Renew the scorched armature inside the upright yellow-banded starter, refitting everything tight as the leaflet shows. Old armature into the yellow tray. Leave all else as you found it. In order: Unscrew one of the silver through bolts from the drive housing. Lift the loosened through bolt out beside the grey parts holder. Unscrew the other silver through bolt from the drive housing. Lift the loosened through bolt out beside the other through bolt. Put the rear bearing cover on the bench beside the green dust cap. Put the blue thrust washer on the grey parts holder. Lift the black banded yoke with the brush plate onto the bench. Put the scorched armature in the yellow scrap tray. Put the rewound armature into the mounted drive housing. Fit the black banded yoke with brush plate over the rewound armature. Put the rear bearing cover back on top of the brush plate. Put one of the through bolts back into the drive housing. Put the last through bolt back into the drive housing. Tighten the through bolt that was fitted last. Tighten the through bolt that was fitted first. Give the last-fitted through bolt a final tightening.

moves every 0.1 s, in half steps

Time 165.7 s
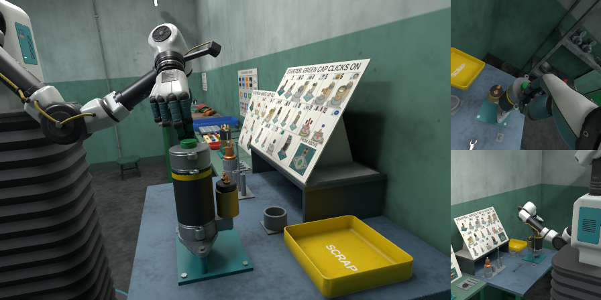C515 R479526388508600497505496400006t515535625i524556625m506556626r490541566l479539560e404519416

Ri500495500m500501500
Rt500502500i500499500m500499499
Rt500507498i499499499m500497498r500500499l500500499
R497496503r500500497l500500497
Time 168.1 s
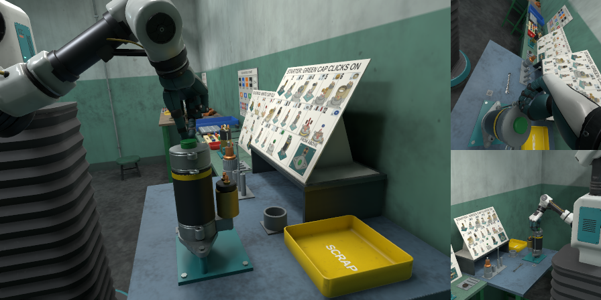C515 R479525388509600497505503600000t515538624i524553625m506553625r489543556l478541551e402501371

R497494500496464502500
R496490499
hold
Rt499505499m500497499
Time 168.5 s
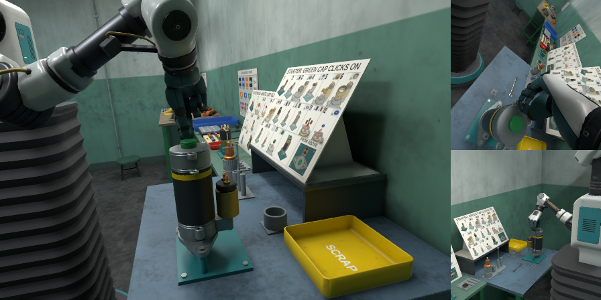C515 R479524388509600497489504599000t515538623i524553625m506553625r489543556l478541551e406500374

hold
Rm500498499
Rt501507498i499497499m500497499
hold
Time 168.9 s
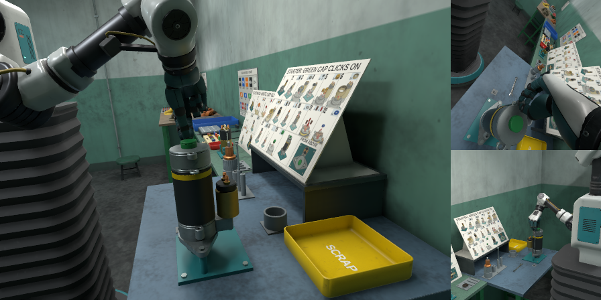C515 R479525388508600496490504599001t515537624i524553625m506552625r489543556l478541551e406500375

R497496503
hold
hold
R499490502500508500500
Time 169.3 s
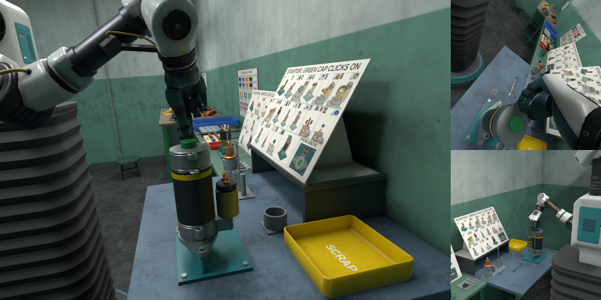C515 R479525388508600496490504599001t515537624i524554625m506552625r489543556l478541551e406500375

R499484502503518500500
R496478502503526500500
R496472502503534500500
R496468502503538500500
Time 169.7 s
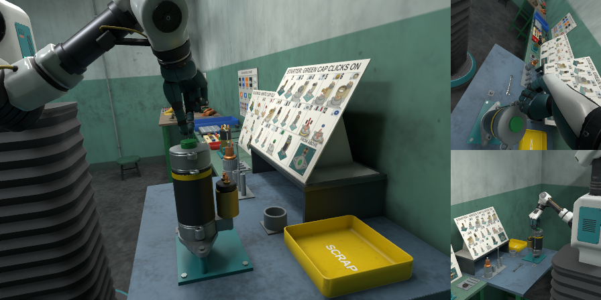C515 R479521388507600497507503600001t515537624i524554625m506552625r489543556l478541551e403500370

R499464502503538503500
R499466502503538503500
R499466502503538503500
R499468502503538503500
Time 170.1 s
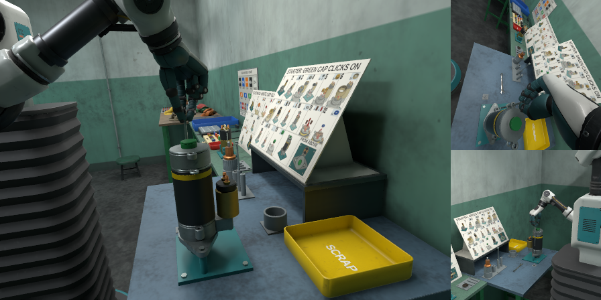C515 R479515388505600497532501595001t515537624i524554625m506552625r489543556l478541551e398498364

R499466502503538503500
R497466503503538503500
R497464503503538503500
R499460502503538503500
